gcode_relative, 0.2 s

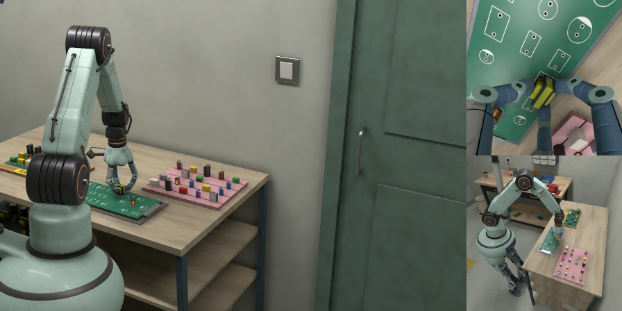R 437 196 42, -1 0 -100, 100 -1 -1, 31, tips 0 -24 146, 20 12 146, -20 12 146. Base. Camera -924 -955 918, 81 43 -40, 47 -88 1

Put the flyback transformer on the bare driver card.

G91 G1 X0.0 Y0.0 Z1.0 A0.0 B0.0 C0.0 S34.4
M100 (thumb) 0.0 -1.4 0.0
M100 (index) 1.1 0.5 0.2
M100 (middle) -1.9 1.3 0.2
